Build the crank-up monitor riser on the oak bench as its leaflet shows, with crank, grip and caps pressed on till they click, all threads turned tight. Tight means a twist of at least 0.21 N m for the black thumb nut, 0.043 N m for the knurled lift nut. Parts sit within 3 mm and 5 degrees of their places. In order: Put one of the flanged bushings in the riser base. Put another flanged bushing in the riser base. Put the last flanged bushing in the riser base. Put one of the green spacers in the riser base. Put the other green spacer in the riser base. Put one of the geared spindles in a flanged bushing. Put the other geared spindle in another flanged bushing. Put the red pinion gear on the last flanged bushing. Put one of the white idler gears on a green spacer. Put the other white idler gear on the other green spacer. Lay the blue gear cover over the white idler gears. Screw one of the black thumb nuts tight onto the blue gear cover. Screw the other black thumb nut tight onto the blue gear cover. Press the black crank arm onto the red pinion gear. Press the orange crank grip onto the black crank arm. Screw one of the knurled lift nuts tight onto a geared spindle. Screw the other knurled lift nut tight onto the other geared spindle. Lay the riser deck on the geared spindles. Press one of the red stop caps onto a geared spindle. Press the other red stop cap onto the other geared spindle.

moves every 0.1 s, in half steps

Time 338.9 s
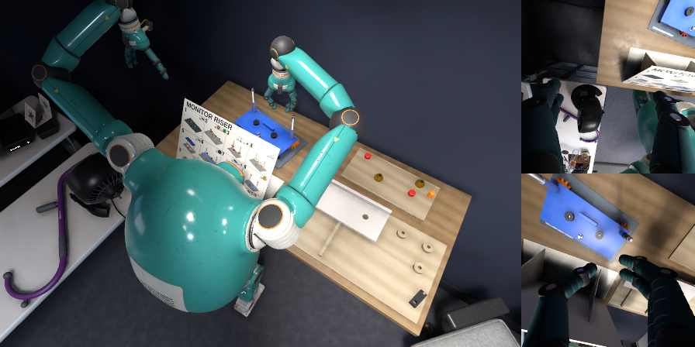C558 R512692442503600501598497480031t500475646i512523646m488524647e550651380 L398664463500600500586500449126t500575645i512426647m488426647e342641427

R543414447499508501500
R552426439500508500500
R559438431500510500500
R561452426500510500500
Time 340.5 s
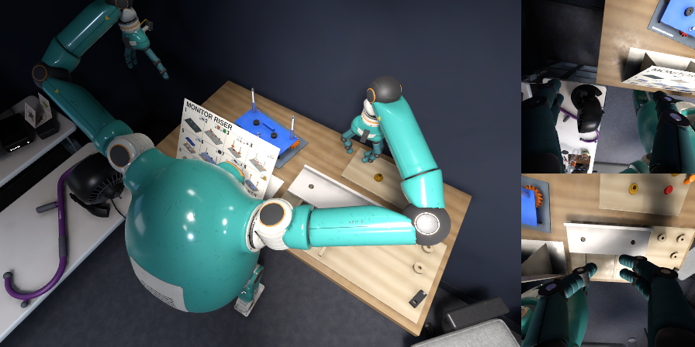C558 R566679374501600501586499449031t500475646i512523646m488524647e575647304 L398664463500600500586500449126t500575645i512426647m488426647e342641427

R560540419499512499500
R560542419499512499500
R558544420500510500500
R557548419500510500500
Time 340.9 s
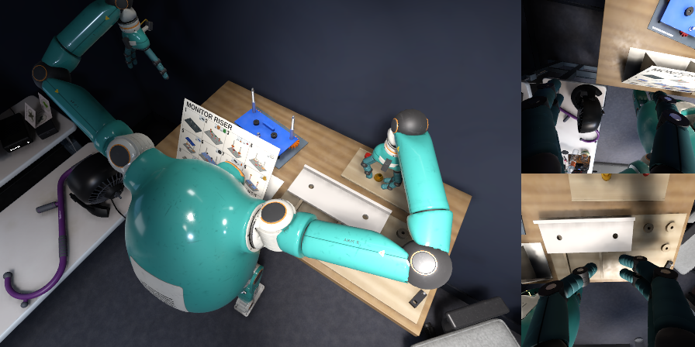C558 R578689356501600500581500442031t500475646i512523646m488524647e568648284 L398664463500600500586500449126t500575645i512426647m488426647e342641427

R556550417500512500500e457500430
R554550419500512500500
R554552422501510499500
R553554420499510499500
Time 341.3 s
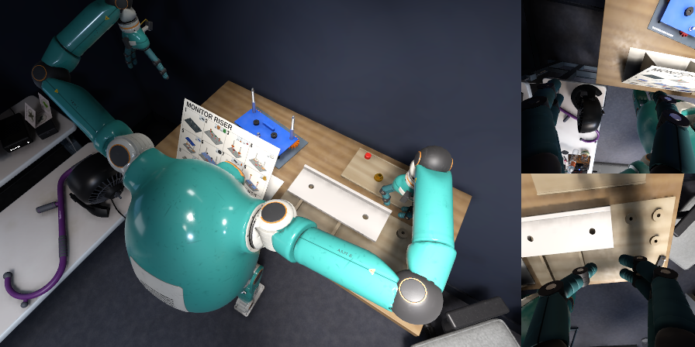C558 R590700339500600501576500435031t500475646i512523646m488524647e559647270 L398664463500600500586500449126t500575645i512426647m488426647e342641427

R550554420499512499500
R549558419500512500500
R547558420501510499500e476502476
R546560419499510499500e481504479
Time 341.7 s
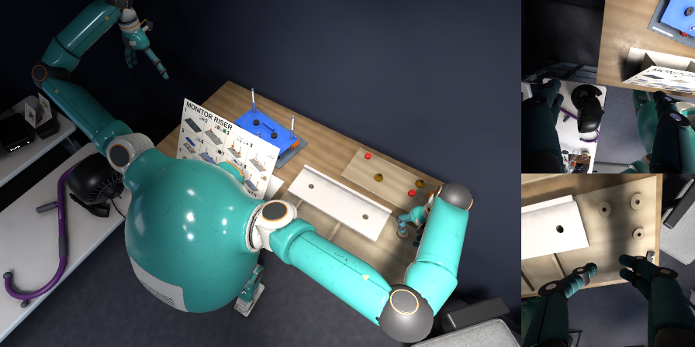C558 R599711323500600500571500430031t500475646i512523646m488524647e552647264 L398664463500600500586500449126t500575645i512426647m488426647e342641427

R542560420499510499500e486504486
R540562419500510500500
R536564418500510500500
R529564416500510497500
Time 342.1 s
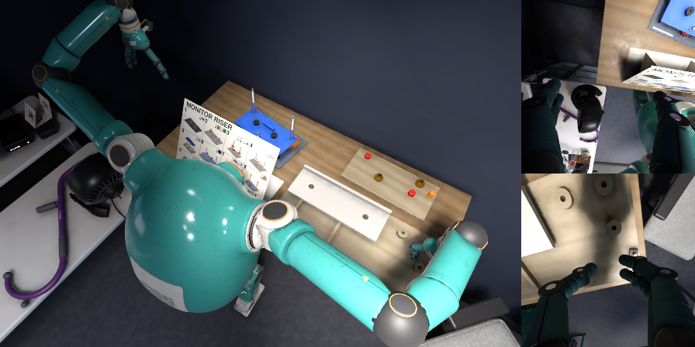C558 R609726304499600500565501424031t500475646i512523646m488524647e550647262 L398664463500600500586500449126t500575645i512426647m488426647e342641427

R519564418500510497500
R506556425500508500500
R495546439500506500500e489508486
R487532456
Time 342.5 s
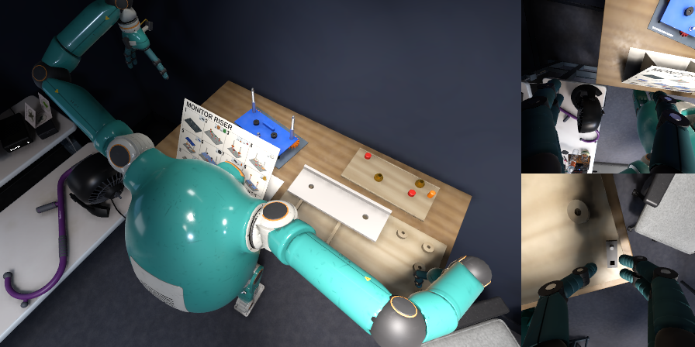C558 R611739288499600500561501420031t500475646i512523646m488524647e548648260 L398664463500600500586500449126t500575645i512426647m488426647e342641427

R484516473
R487508487
hold
hold
